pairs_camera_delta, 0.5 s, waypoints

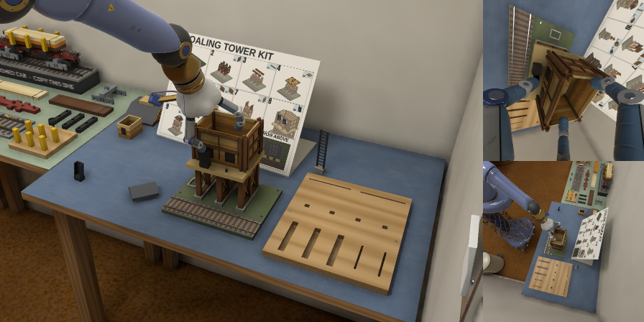R -58 -71 1075, 26 53 81, 52 -78 34, 89, tips 0 -51 146, 46 28 146, -45 26 146. Base. Camera 733, 1 -83 -56

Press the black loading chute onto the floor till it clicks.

position x=+0 y=+4 z=+4 rotation rx=-0.7 ry=+0.3 rz=-0.4 grip=-2 thumb thumb_x=+0 thumb_y=-7 thumb_z=+1 index index_x=-5 index_y=-14 index_z=+1 middle middle_x=+0 middle_y=+0 middle_z=+0 | base forward=+0 left=+0 turn_left=+0.0
